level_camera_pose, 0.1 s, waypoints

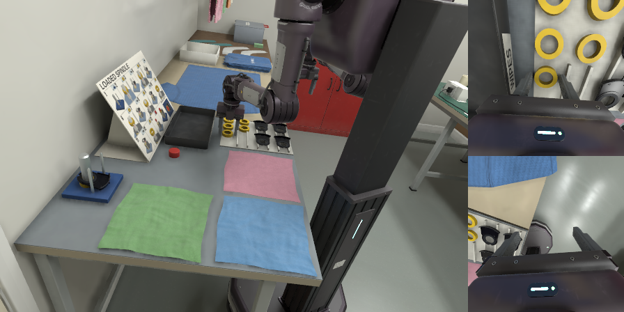R 377 458 1311, 0 100 0, 91 0 42, 110. L 47 584 1078, 0 100 0, 100 0 -3, 55. Base. Camera 606, 7 55 84, 99 -12 0
R594615578500600500591500542110 L512646519500600500600500497055 B500500500

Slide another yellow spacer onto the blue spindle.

L512647519500600500600500497055
